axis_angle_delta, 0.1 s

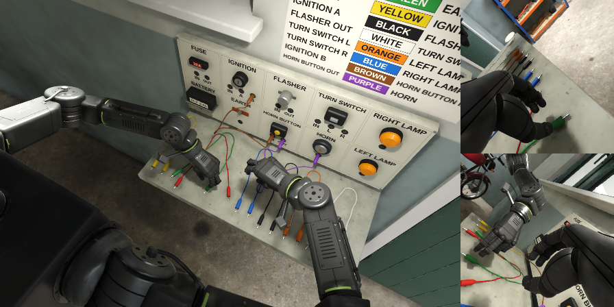R 440 -231 171, 24 44 -87, 20 85 49, 21, tips 12 22 104, 20 56 105, 5 56 105, -8 33 56, -18 33 50. L 414 -89 56, 0 0 -100, 8 100 0, 22, tips 13 -22 105, 20 -56 106, 6 -56 105, -9 -33 55, -18 -32 50. Base. Camera 82 -361 868, 47 27 -84, 49 -87 -1

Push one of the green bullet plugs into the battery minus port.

right position: 0.0 0.0 0.0; rotation: 0.08 -0.59 0.80 0.1; gripper: 2.2; thumb: 0.0 0.0 0.0; index: 0.0 0.0 0.0; middle: 0.0 0.0 0.0; ring: 0.0 0.0 0.0; little: 0.0 0.0 0.0
left position: 0.0 0.0 -0.5; rotation: -0.02 -0.88 -0.47 0.1; thumb: 0.0 0.0 0.1; index: 0.0 0.0 0.0; middle: 0.0 0.0 0.0; ring: 0.0 0.0 0.0; little: 0.0 0.0 0.0
